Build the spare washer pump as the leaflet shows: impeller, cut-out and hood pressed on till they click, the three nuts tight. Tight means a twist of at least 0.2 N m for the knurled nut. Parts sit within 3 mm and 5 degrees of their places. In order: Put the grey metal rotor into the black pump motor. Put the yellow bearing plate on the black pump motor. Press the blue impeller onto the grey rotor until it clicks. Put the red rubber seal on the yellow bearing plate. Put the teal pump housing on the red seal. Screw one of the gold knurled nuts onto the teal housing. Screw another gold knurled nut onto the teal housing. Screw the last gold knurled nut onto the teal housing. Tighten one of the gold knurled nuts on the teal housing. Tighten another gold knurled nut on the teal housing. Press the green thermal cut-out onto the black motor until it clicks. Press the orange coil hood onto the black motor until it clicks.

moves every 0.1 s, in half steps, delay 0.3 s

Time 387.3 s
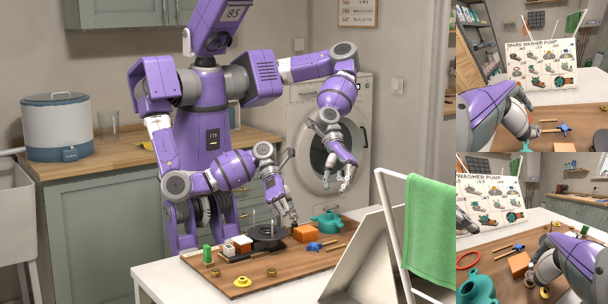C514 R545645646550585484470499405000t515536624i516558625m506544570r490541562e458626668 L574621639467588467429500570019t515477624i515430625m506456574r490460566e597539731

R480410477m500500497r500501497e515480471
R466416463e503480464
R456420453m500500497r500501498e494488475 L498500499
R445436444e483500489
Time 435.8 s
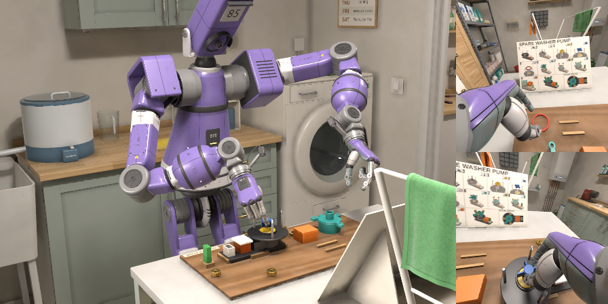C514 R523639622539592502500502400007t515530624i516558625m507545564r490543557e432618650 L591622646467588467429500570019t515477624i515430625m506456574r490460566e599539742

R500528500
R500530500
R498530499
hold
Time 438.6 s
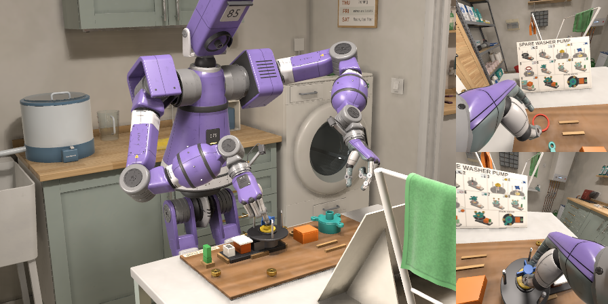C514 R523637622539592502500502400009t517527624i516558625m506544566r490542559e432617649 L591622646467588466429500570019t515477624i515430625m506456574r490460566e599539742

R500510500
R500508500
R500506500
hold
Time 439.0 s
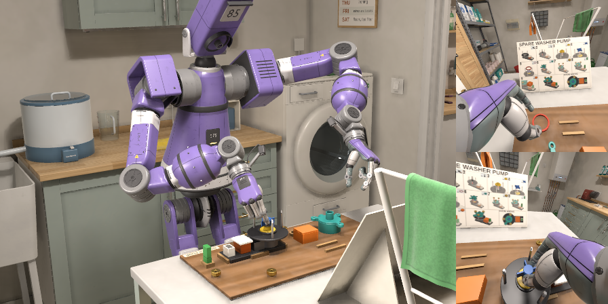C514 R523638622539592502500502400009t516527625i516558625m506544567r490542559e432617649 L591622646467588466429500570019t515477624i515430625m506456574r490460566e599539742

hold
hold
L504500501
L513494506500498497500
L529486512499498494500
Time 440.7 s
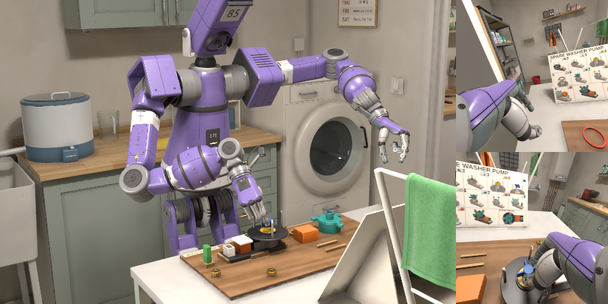C514 R523639622540592502500502400009t516527625i516559626m506544567r490542559e432618650 L624608667490591459424519562019t515477624i515430625m506456574r490460566e596546770

L503522505491514493500e478610518
L505536494497518490500e481614495
L513552493514520486500e485604473
L517566491525526481500e489596453
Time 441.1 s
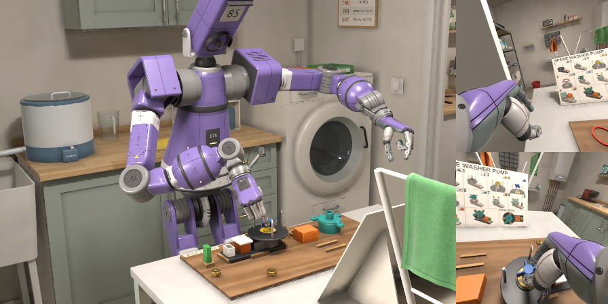C514 R523639622539592502500502400009t516528624i516559626m506544567r490542559e432618650 L629609674491588454427525563019t515477624i515430625m506456574r490460566e592562782

L510572485530534481500e493584438
L492570471531542484500e494572424
L472562452528550484500e497562411
Ri501494498 L457542435522560485500e498548402
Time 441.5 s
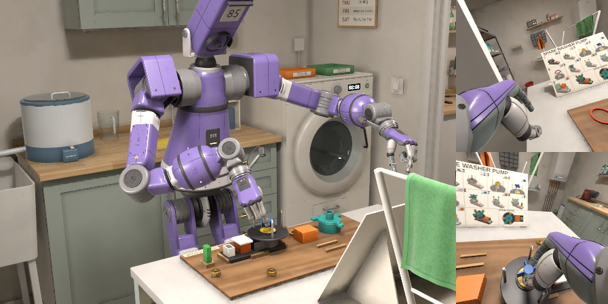C514 R523639622539592502500502400009t516527624i516559626m506544567r490542559e432618650 L631621672493593464442525577019t515477624i515430625m506456574r490460566e589584777

Rt501506499 L446530427520566485500e498534396
Rt501507499 L438510420514570483500e497520394
Rt501508499i501493498 L432496418509572482500e496508395
Rt501506499i501495499 L428486420506574482500e495500394
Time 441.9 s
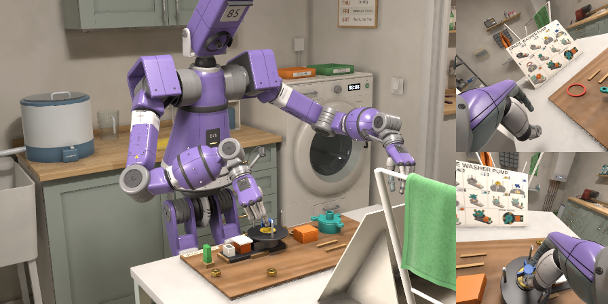C514 R523639622539592502500502400009t516527624i516558625m506544567r490542559e432618650 L625632662493599485477514596019t515477624i515430625m506456574r490460566e588597760

L431476426502570484500e494490401
Rt501507498i501493498 L435468431500568484500e492482410
Rt500506499i500494498m500501499r500500499 L442466441498562483500e492476420
Rm500501500 L448462449497556485500e490474429
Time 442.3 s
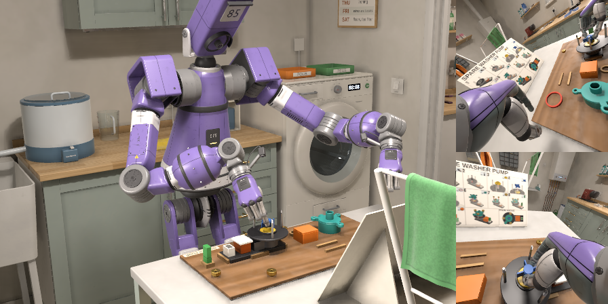C514 R523639622539592502500502400009t516527624i516559626m506544567r490542559e432618650 L613632648499600493522507597019t515477624i515430625m506456574r490460566e587599738

L454464458497548488500
L462472467497540490500
Ri501494498r500500501 L471476475496530492500
Rt501508498i501493498 L481482482498522493500
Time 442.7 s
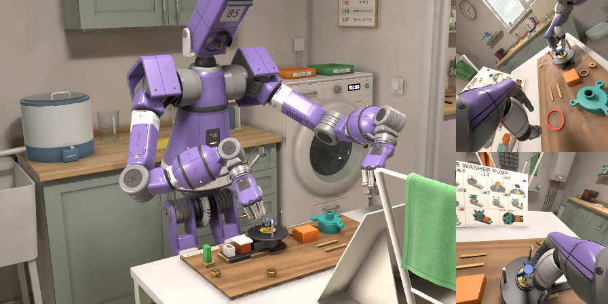C514 R523639622539592502500502400009t516527625i516558626m506544566r490542558e432618650 L600624635507599490567503575019t515477624i515430625m506456574r490460566e585595721

Rt501506499i501495499 L489490491500512497500
hold
hold
Rt500506499
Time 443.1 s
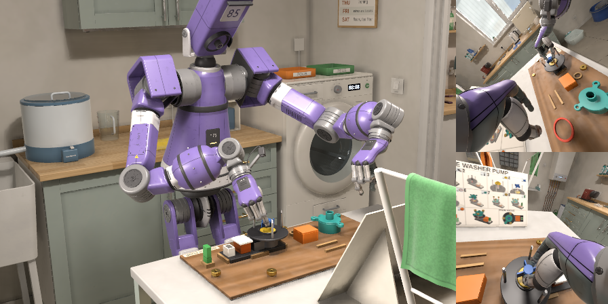C514 R523639622539592502500502400009t516527625i516558625m506545566r490542559e432618650 L595620630510599486580500561019t515477624i515430625m506456574r490460566e584591713

hold
Rt500504499i500496499 Lt500503500i500497500
Rt500501500i500499500 L500500500500504500500t500509500i500491500
Rt500499500i500501500 L500500500500506500500t500514500i500486500
Rt500498500i500501500 L500500500500512500500t501517500i500483500
R500500500t500498500i500502500 L501502498498516499500t500515500i500485500
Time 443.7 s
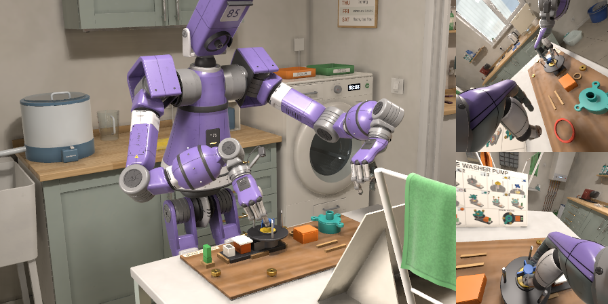C514 R523639622539592502500502400009t516527625i516559626m506545566r490542559e432618650 L594619630510599486581500559021t515479624i515428625m506456574r490460566e584590712

R500494500t500497500i499503500 L501508498498520499500i500491500
R500484500t500495500i499508500m500500501r500499501 L500524500500522500500
R498460496t499492500i499513500m500500502r500499504 L500548500500518500500
R492440491501498498500t499494500m500500502r500499505 L500572500500512500500
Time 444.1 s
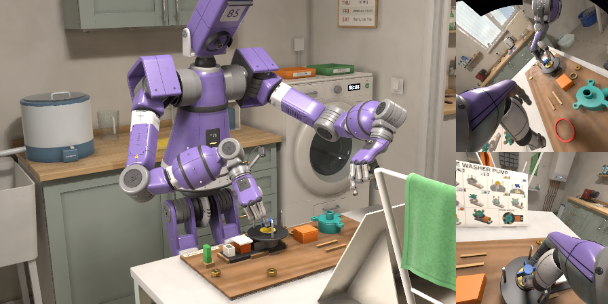C514 R523639622539592502500502400012t516525625i516560626m506545567r490542559e432618650 L594619630509598485585500553047t515495625i515410626m506456574r490460566e584589711

R476428479500494497500t499498499i500506499m500500502r500499505e488472467 L500586500
R460432463500492497500t499502499m500500502e463464466 L500594500
R442454447500488497500t500503500m500500502e434462474 L500590500
R430474434498486496500m500500502e410460488 L500578500
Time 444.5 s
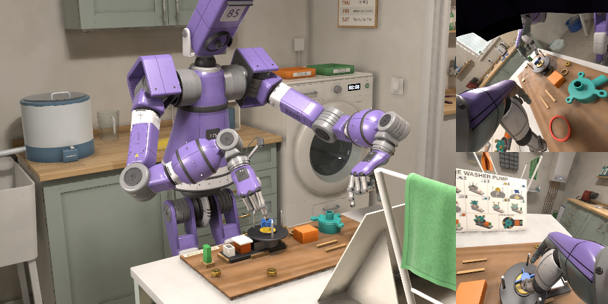C514 R522630621540592503501502400026t516518625i515573626m506545568r490541564e433616648 L594630630507598484591500541053t514500624i515407626m506456574r490460566e582589708

R422496431500484497500m500500502 L500556500
R420496427499484494500m500500502 L500530500
R419500426499484494500m500500502 L500514500
R422500428499484494500
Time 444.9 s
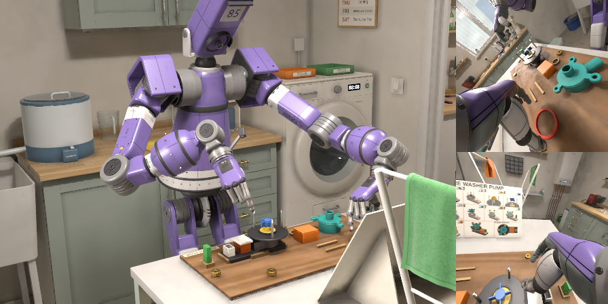C514 R510622610542591505509501400023t515521624i515573625m506544571r490540566e421609642 L594648630507598484591500541053t514500624i515407626m506456574r490460566e578594707

R431500436499486494500m500500501
R441500446501490496500m500499501
R460500463500492497500
R475500477
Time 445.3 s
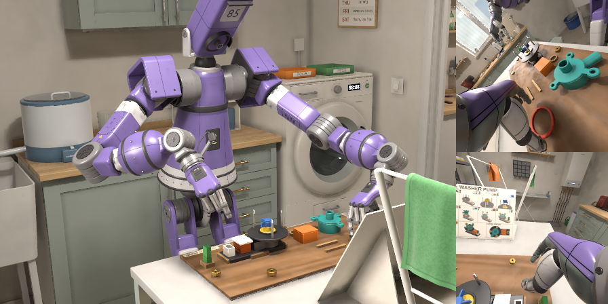C514 R494621595544589510521500402023t515521625i515574625m506544573r490540566e402599644 L594650630507598484591500541053t514500624i515407626m506456574r490460566e577594706

R490500490500498500500m500500501
hold
R500502500
hold
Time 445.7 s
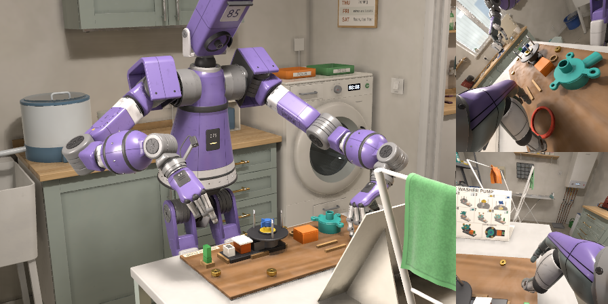C514 R487621588545589512526500403023t515521625i515574625m506543574r490540566e395593645 L594650630507598484591500541053t514500624i515407626m506456574r490460566e577594706

R500500500
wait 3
L500504500500502500500
L500508500
L498518499
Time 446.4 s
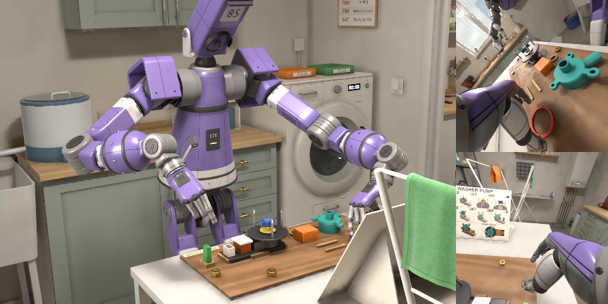C514 R487622588545589512526500403023t515521625i515574625m506543574r490540566e395593645 L594650630507598484591500541053t514500624i515407626m506456574r490460566e577594706

L500526500
L500526500
L500520500
L500510500503500500500
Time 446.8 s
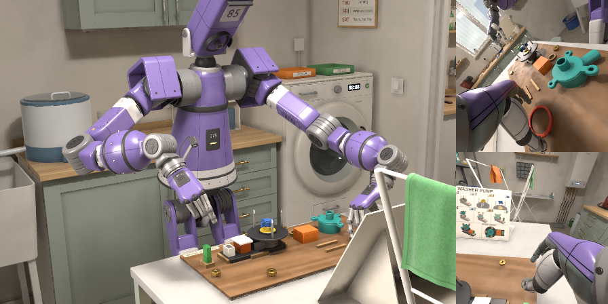C514 R487621588545589512526500403023t515521625i515574625m506543574r490540566e395593645 L594653630507598484591500541053t514500624i515407626m506456574r490460566e577594705

hold
L500500500500500500500
hold
hold
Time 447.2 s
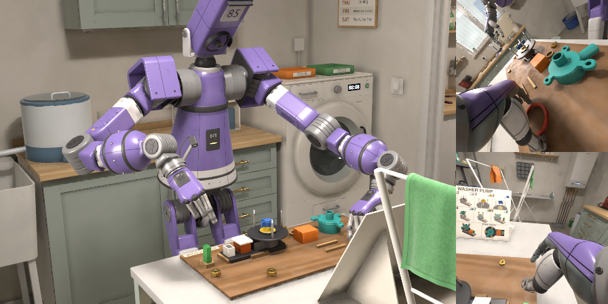C514 R487621588545589512526500403023t515521625i515574625m506543574r490540566e395593645 L594656630507599484591500541053t514500624i515407626m506456574r490460566e576594703

hold
Lt500494500i500505500
Lt500490500i500510500
Lt500498500i500502500m500500499
L500500500t500499500i500502500r500500499
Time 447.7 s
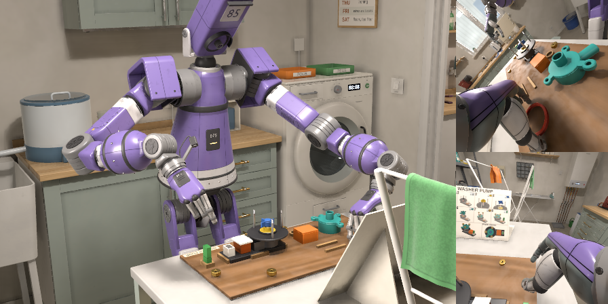C514 R487621588545589512526500403023t515521625i515574625m506543574r490540566e395593645 L594656630507599484591500541053t514500624i515407625m506456574r490460566e576594703

L500492500t500499500i500501500m500500498
L498480499r500500498
L498458499
L496432499i500501500
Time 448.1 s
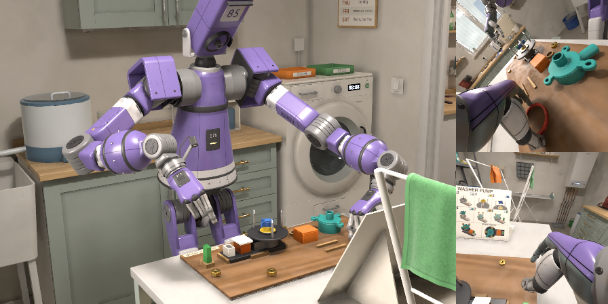C514 R487622588545589512526500403023t515521625i515574625m506543574r490540566e395593645 L594656630507599484591500541045t515495624i515412626m506456573r490460565e576594703

L486416499500504500500t500497500i500503500m500500502r500500502
L473422499500506500500t500499500i500502500m500500501r500500502
L476454499m500500502r500500502
L490486500502502501500t500499500i500502500
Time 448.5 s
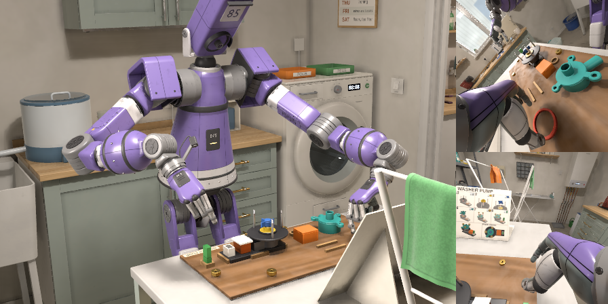C514 R487621588545589512526500403023t515521625i515574625m506543574r490540566e395593645 L594648630507598484591500541043t515493624i515414625m506456572r490460564e578594706

Lm500500499r500500499
Li500501500m500500501r499500500
R500500500 Li500501500m500500499r500500499
L502500501t500502500i500498500m500500501r500500501
